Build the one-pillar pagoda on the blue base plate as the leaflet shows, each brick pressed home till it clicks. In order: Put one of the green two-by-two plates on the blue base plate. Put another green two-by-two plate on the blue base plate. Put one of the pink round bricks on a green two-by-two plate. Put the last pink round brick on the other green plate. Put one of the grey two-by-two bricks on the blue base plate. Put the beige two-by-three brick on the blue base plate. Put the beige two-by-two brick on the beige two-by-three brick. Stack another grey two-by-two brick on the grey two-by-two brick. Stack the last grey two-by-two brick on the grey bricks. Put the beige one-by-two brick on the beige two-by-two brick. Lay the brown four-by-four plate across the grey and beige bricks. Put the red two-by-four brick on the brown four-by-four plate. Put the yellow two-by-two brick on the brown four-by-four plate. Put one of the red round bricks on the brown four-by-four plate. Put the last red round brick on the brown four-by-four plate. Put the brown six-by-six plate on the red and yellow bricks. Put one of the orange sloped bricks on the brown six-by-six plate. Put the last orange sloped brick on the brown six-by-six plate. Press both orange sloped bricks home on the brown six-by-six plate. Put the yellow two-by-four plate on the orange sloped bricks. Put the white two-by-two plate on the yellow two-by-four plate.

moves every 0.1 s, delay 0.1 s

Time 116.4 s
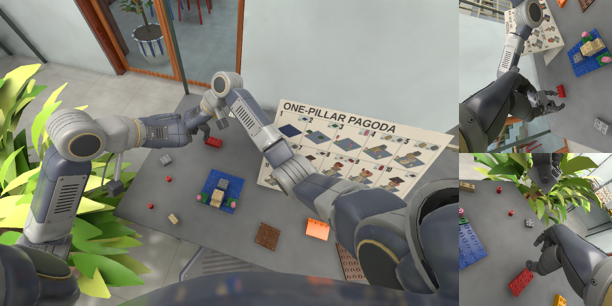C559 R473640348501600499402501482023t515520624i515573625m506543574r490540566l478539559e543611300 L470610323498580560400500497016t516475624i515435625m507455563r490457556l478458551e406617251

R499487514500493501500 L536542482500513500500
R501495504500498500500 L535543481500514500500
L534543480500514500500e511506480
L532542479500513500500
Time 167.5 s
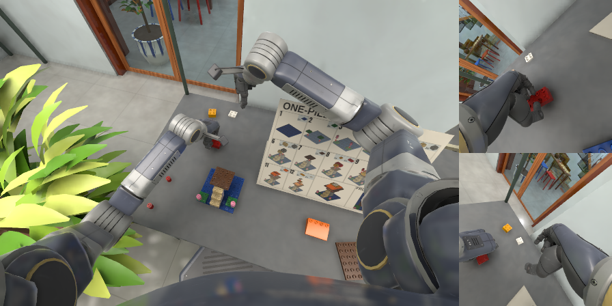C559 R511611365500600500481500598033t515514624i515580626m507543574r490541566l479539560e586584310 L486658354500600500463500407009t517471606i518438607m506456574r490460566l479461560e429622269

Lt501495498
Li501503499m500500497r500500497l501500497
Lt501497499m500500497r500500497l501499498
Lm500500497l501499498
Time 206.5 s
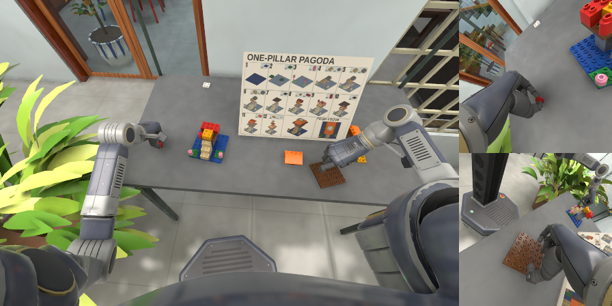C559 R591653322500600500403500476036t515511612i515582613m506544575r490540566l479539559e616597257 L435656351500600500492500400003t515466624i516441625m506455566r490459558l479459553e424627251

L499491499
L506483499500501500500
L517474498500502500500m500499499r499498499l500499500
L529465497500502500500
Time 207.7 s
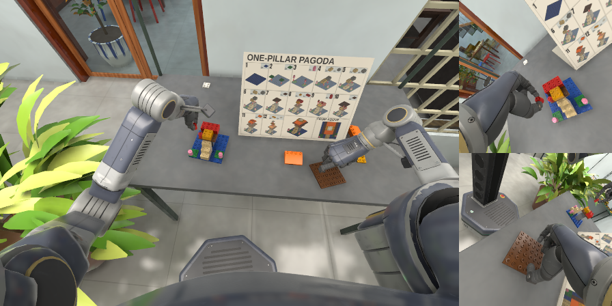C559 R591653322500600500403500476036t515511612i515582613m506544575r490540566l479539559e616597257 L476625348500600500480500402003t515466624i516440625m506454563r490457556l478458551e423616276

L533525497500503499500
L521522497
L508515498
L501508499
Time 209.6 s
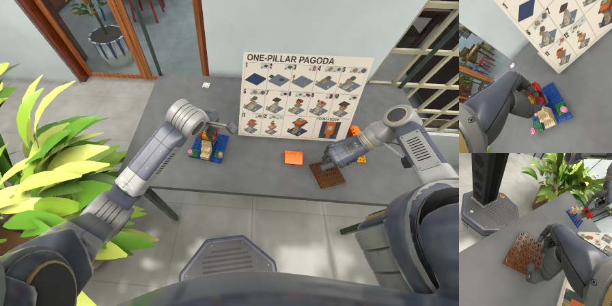C559 R591653322500600500403500476036t515511612i515582613m506544575r490540566l479539559e616597257 L488637347500600500477500403003t515466624i516440625m506454563r490457556l478458551e429619274

hold
L499500500
hold
L499499499
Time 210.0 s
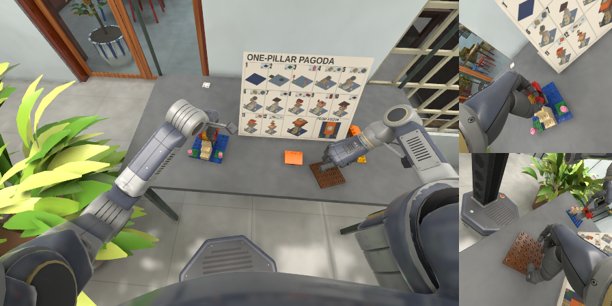C559 R591653322500600500403500476036t515511612i515582613m506544575r490540566l479539559e616597257 L488638347500600500477500403003t515466624i516441625m506454563r490457556l478458551e429620274

L499499498
L499500497
hold
L500500500
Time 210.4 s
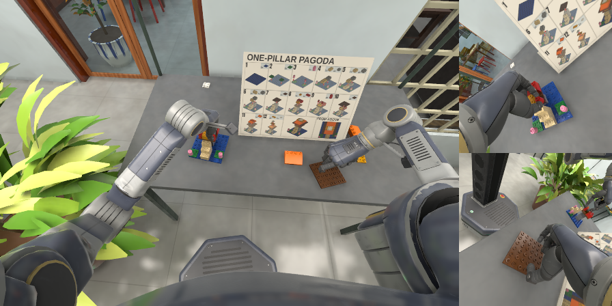C559 R591653322500600500403500476036t515511612i515582613m506544575r490540566l479539559e616597257 L488638347500600500477500403003t515466624i516440625m506454563r490457556l478458551e429620274

L500500501
Lt502486496
hold
L499500498
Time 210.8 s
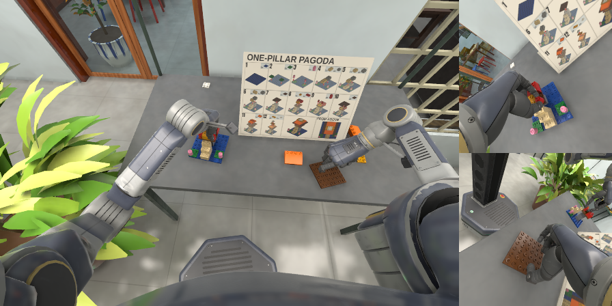C559 R591653322500600500403500476036t515511612i515582613m506544575r490540566l479539559e616597257 L488638347500600500477500403003t515466624i516441625m506454563r490457556l478458551e429620274

hold
L499500497
L499501498
L498501500
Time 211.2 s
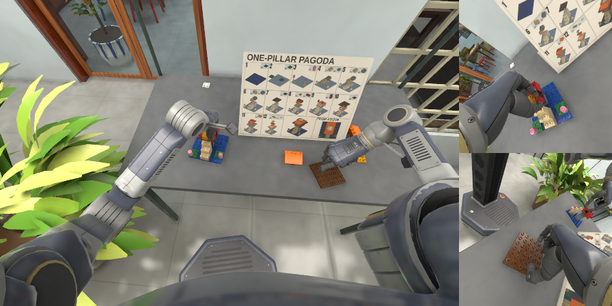C559 R591653322500600500403500476036t515511612i515582613m506544575r490540566l479539559e616597257 L488638347500600500477500403003t515466624i516441625m506454563r490457556l478458551e429620274

L498502500
L498503500
hold
hold
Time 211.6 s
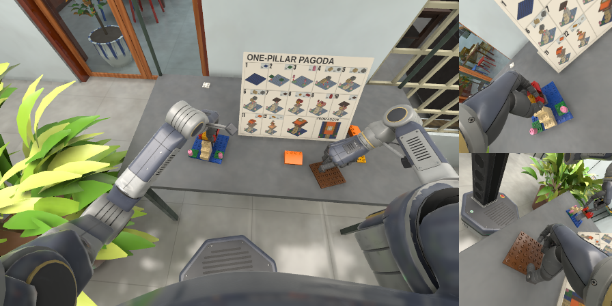C559 R591653322500600500403500476036t515511612i515582613m506544575r490540566l479539559e616597257 L488638347500600500477500403003t516466624i516441625m506454563r490457556l478458551e429620273

hold
L498504499
L498507499
L497507500
hold
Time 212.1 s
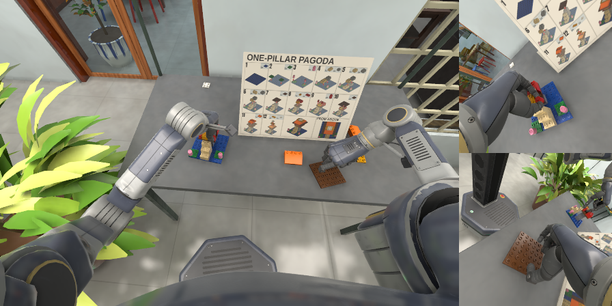C559 R591653322500600500403500476036t515511612i515582613m506544575r490540566l479539559e616597257 L488639347501600500477501403003t516466624i516441625m506454563r490457556l478458551e429621273

L498505500
L499503500
L499501500
L499500499
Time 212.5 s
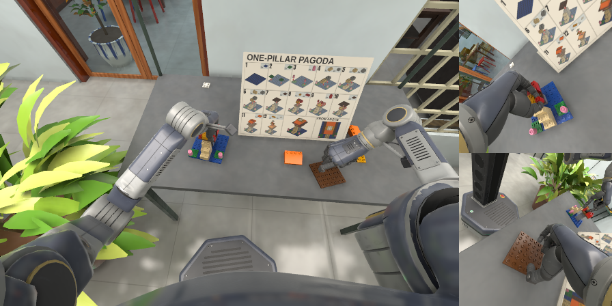C559 R591653322500600500403500476036t515511612i515582613m506544575r490540566l479539559e616597257 L488639348500600500477500403004t516467624i516442625m506454563r490457556l478458551e429620273

L499500499
hold
hold
R499507498 L499500499t500492498i501507498
R499515498 L499499499t500501500i500501500
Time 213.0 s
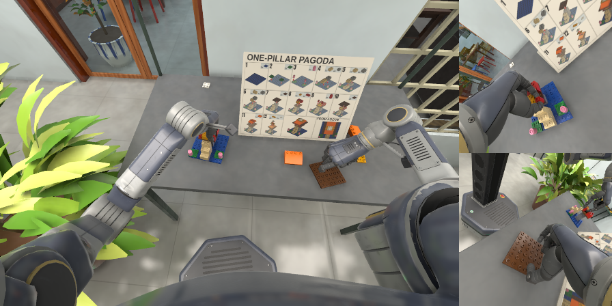C559 R591653322500600500403500476036t515511612i515582613m506544575r490540566l479539559e616597257 L488639347500600500477500403004t516467624i516441625m506454563r490457556l478458551e429620273

R499516499 Lt500502500i500499500
R499513499 L499498499t500503500i500498500
R499509499 L499493499i500497500
R499506499 L500487499
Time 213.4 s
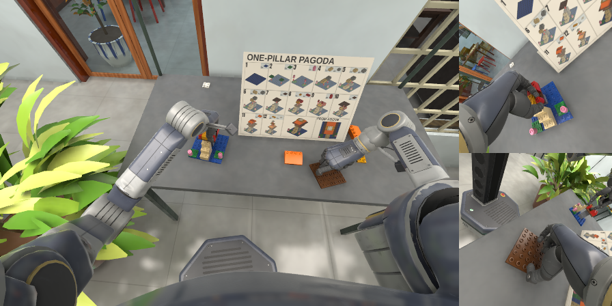C559 R591659322500600500403500476036t515512611i515582613m506544575r490540566l479539559e615599257 L488638347500600500477500403007t516469625i516439626m506454563r490457556l478458551e429620273

R499506499 L500482500m500500501r500500501l500500501
L500479500m500502504r500501504l501502503
Rt499499502i500501501 L500480500m500503506l501503504
L500485499t499500500m500500505r500502506l500501504
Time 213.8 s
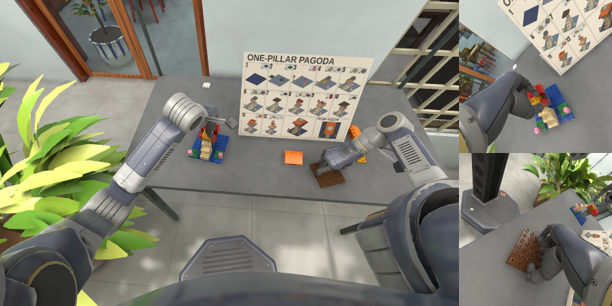C559 R591660322500600501403501476035t515512611i515581613m506544575r490540566l479539559e615599257 L488631348500600500477500403009t516470625i516437626m506455564r490458557l478458552e429618278

Ri501501501 L500492499i499500500m500500503r500500504l500500503
Rt499498502 Lm500500502r500500503l500500503
Lm500500502r500500502
Lm500500502r500500502
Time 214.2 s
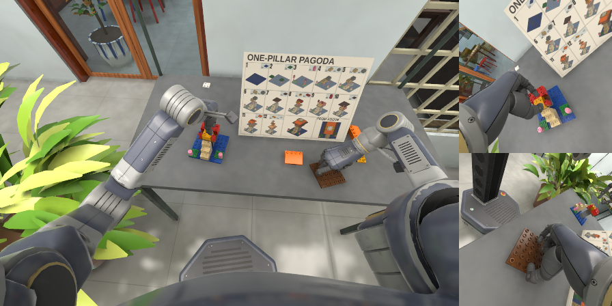C559 R591659322501600501403501476035t516512611i515581613m506544575r490540566l479539559e615599257 L488627347500600500477500403009t515470625i515437626m506457570r490459563l478460557e430616280

Rt498498503 Lm500500502r500500502l501500501
Lm500500502
Ri500502501 L501499500m500500502r500501501
L501500501m500500502l500501501
Ri499503500 Lm500500502
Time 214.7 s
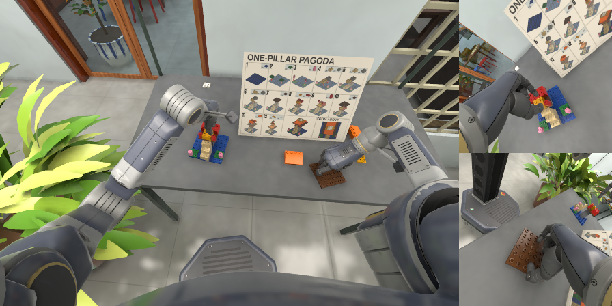C559 R591659322501600501403501476035t516512612i516581613m506544575r490540566l479539559e615599257 L489627347500600500477500403009t515470625i515437626m506457573r490460566l479460559e430616280

Rt497497502
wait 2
Rt500504495i501496494
Rt501504495
Rt501504496i501495496
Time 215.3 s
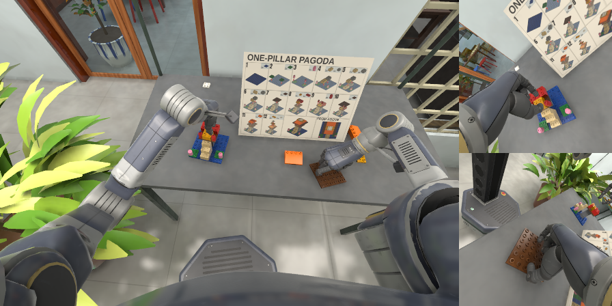C559 R591660322501600501403501476032t515514609i515579610m506544575r490540566l479539559e615600257 L488628348500600500477500403009t515470625i515437626m506457574r490460566l478461559e430616280

Rt501504498i501496499
Rt500501500i500498500m500500499r500500499
Rt500503500i500496499m500500497r500500497l500501498
Rl501500497
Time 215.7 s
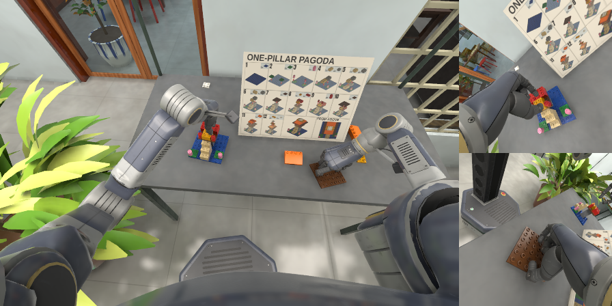C559 R591661322500600500403500476030t516516607i516578608m506544575r490540566l479539559e614600257 L488627347500600500477500403009t515470625i515437626m506457574r490460566l478461559e429616280

Rm500500497r500500497l501501497
Rm500500497r500500497l501501497
hold
Rm500500497r500500497l500500498
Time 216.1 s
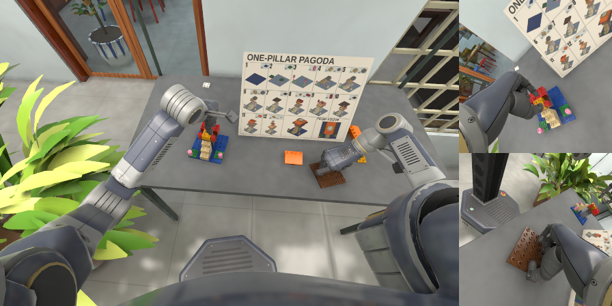C559 R591661322500600500403500476030t515516607i516578608m506544571r490540562l479540556e614600257 L488627347500600500477500403009t515470625i515437626m506457574r490460566l478461559e429616280

hold
Rm500500497r500501497l500500498
R499497499 L501500492500501500500t500507500i500492500
R499492499m500500497l500501499 L505502480500502500500t500509500i500491500e498505491
R492483501500501500500m500501498r499501499l500501499 L508507466501504500500t500507500e499512481
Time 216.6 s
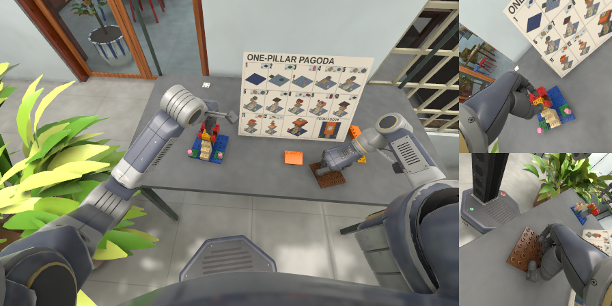C559 R591661322500600500403500476030t515516608i516578608m506544566r491541558l479540553e614600257 L489628346500600500476500403011t515471625i515435626m506457574r490460566l478461559e429616279

R479473505500503500500 L509514453500506500500e501520467
R463466510500505500500e502495508 L507520445500507500500e505525454
R449461515500507500500e500495516 L505523444500507500500e510526440
R441463517500508500500e497497522 L503521451499506500500
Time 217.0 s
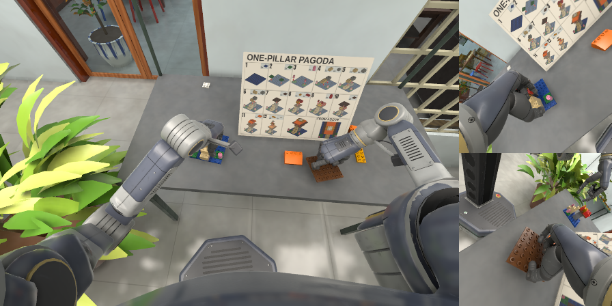C559 R580648325500600500402500481030t515516608i516578608m506545564r490542558l478541552e615597260 L492635325500600501467500406021t515478625i515428626m506457574r490460566l478461559e431627257

R439470517500508500500e494499527 L501515461499505500500
R439477518500508500500e491500531 L500508475500503500500
R439482518501508500500e488499534 L500502489
R439485518501508501500e486498535
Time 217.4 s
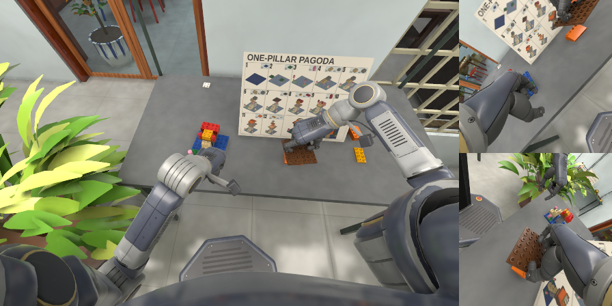C559 R557637332501600500400501491030t515516608i516578608m506545564r490542558l478541552e613597270 L493640311500600500462500408021t515478625i515428626m506457574r490460566l478461559e441632238

R440488518500508501500e483497537
R439490518500509500500e479496539
R440492518501509500500e475495539
R440494517501508500500e471495538
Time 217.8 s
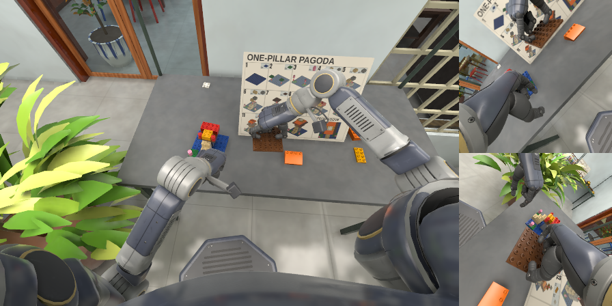C559 R530631340501600499400501503030t515516608i516578608m506545564r490542558l478541552e606595287 L493640311500600500462500408021t515478625i515428626m506457574r490460566l478461559e442632237

R440496518501508500500e466494537
R440499518501508500500e463493535
R440502518501508500500e459493532
R446507517501508500500e460496525
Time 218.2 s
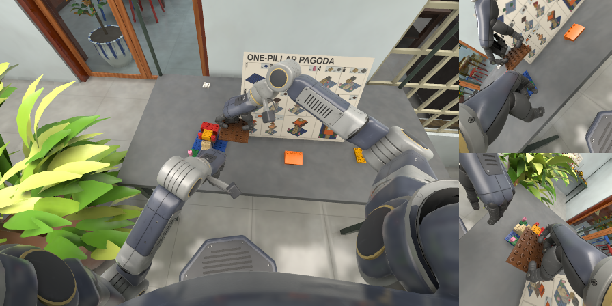C559 R504629348501600500401501515030t515516608i516578608m506545564r490542558l478541552e591592303 L493640311500600500462500408021t515478625i515428626m506457574r490460566l478461559e442632237

R457512514501507500500e467498517
R473513509
R490512504
R500508501501501501500
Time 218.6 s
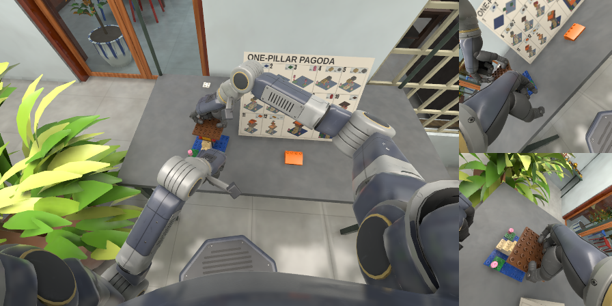C559 R485633354501600499403501523030t515516608i516578608m506545564r490542558l478541552e577590312 L494640311500600500462500408021t515478625i515428626m506457574r490460566l478461559e442632237

hold
hold
R500500499
hold
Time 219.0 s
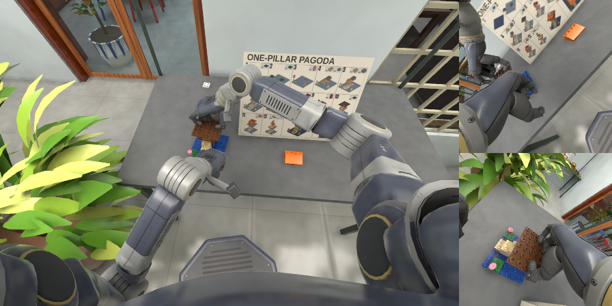C559 R485636354500600500403500524030t515516608i516578608m506545564r490542558l478541552e576592311 L494640311500600500462500408021t515478625i515428626m506457574r490460566l478461559e442632237

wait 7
L500500498
hold
hold
hold
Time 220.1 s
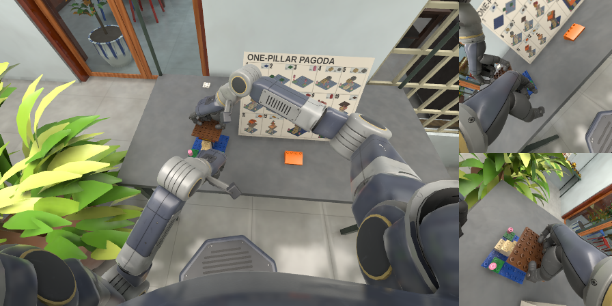C559 R485636354500600500403500524030t515516608i516578608m506545564r490542558l478541552e577592311 L494640310500600500462500408021t515478625i515428626m506457574r490460566l478461559e442632236

R499501499499499499500
R498503499499498498500
R499503499499499499500
R500502498
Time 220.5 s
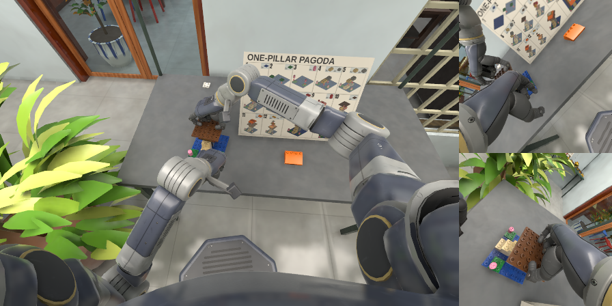C559 R484637354502600499403502523030t515516608i516578608m506545564r490542558l478541552e575592312 L494640310500600500462500408021t515478625i515428626m506457574r490460566l478461559e442632236

hold
R501500499
R500500500
R499500501
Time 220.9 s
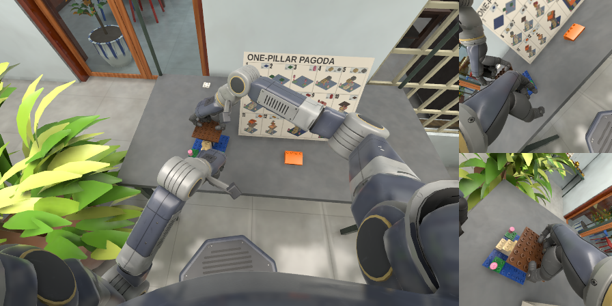C559 R485637354502600499403502523030t515516608i516578608m506545564r490542558l478541552e575592312 L494640310500600500462500408021t515478625i515428626m506457574r490460566l478461559e442632236

R498500500
R498500498
R499500497
R501500496
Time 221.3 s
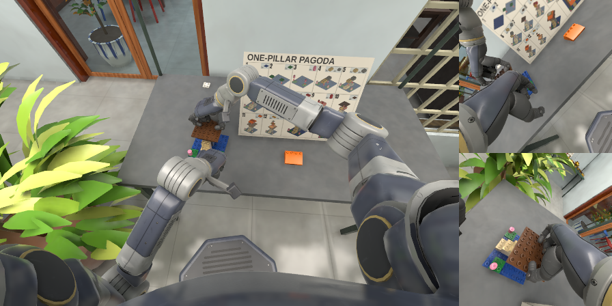C559 R484637354502600499403502523030t515516608i516578607m506545564r490542558l478541552e575592312 L494640310500600500462500408021t515478625i515428626m506457574r490460566l478461559e442632236

R502500498
R503500500
R501500501
R499501501500500499500
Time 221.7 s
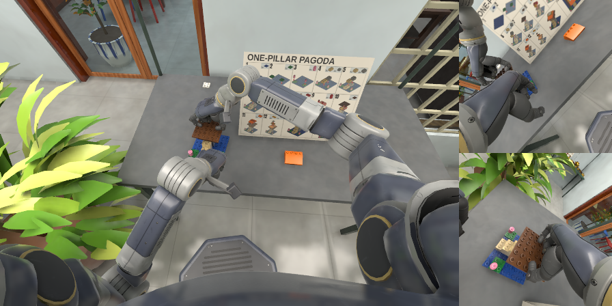C559 R485637354502600499403502523030t515516608i516578607m506545564r490542558l478541552e576592312 L494640310500600500462500408021t515478625i515428626m506457574r490460566l478461559e442632237

R500507500499500498500
R501515499498500496500
R502521499498500495500
R503527499497500494500
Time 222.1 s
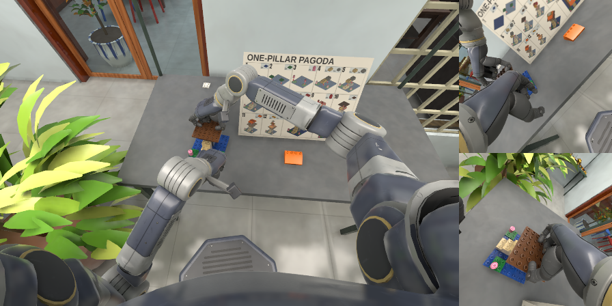C559 R484638355504600498403505523031t516515607i516578606m506545564r490542558l478541552e574592313 L493640311500600500462500408021t515478625i515428626m506457574r490460566l478461559e442632237

R504529499497500494500
R505528498
hold
R505527498
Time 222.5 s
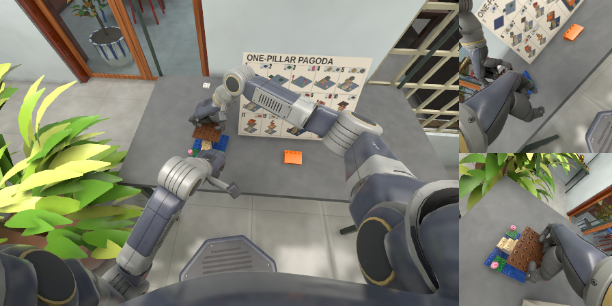C559 R484639356506600497403507524031t516516607i516578604m506545564r490542558l478541552e572592315 L493640312500600500462500408021t515478625i515428626m506457574r490460566l478461559e442632238

R504521498498499497500e500503498
R502514498499499499500e504503497
R501506498501499502500e506505496
R500500498502500503500
R500499498501500502500
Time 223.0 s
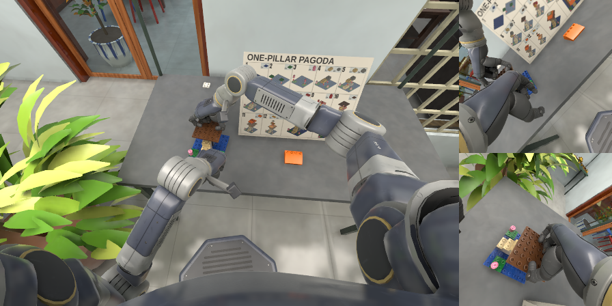C559 R484639355504600498403504523031t516516607i516578606m506545564r490542558l478541552e574591313 L493640311500600500462500408021t515478625i515428626m506457574r490460566l478461559e442632237

hold
L500499498
hold
hold
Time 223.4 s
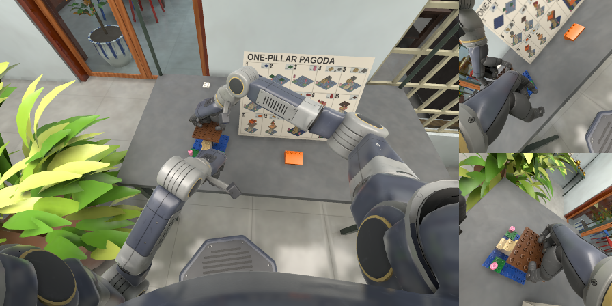C559 R484638354503600499403503523030t515516608i516577607m506545564r490542558l478541552e575592312 L494640310500600500462500408021t515478625i515428626m506457574r490460566l478461559e442632237

R500500499t500501500i500499500
R500499499t500499501i500501500
Rt499498502i499502502
R500498499
R500493499t500498502i500502502
R500488499t500498502
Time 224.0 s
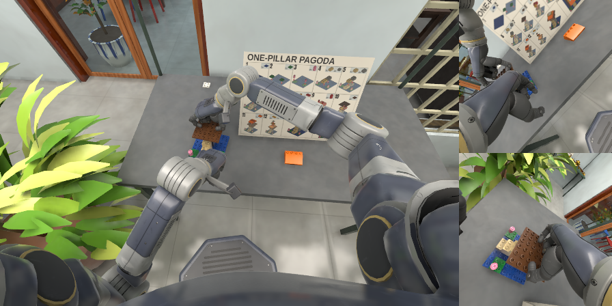C559 R484638354503600498403503523032t515515610i515579609m506545564r490542558l478541552e575592312 L494640310500600500462500408021t515478625i515428626m506457574r490460566l478461559e442632236

R500482499t500499501i500501502m500500502r500500501l500500501
R500478499m500499505r500498503
R500480499m500500506r501497504l500498505
R500485499m500500506r500499505
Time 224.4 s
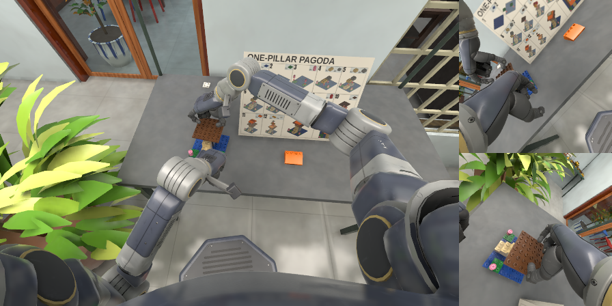C559 R484631354502600499403503523035t515513611i515581611m506544567r490541559l478541553e575589313 L494640310500600500462500408021t515478625i515428626m506457574r490460566l478461559e442632236

R499492499m500500505r500500504l500500503
Rr500501503l501500502
Rr500500502
Rr500500502l501499502
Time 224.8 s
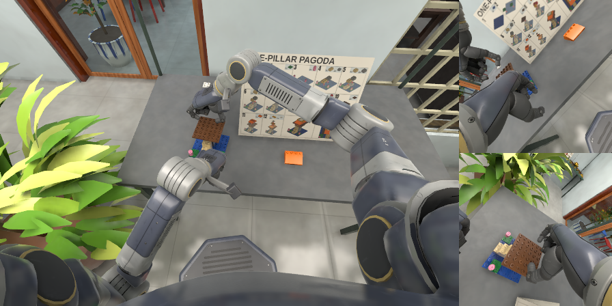C559 R484627354502600499403503523034t515513611i515581611m506544574r490540564l478540557e575587314 L494640310500600500462500408021t515478625i515428626m506457574r490460566l478461559e442632236

Rl500500501
Rt501498503i499503505
Rt503491509i499511511
Rt501483512i499519512
Rt501480509i501517507
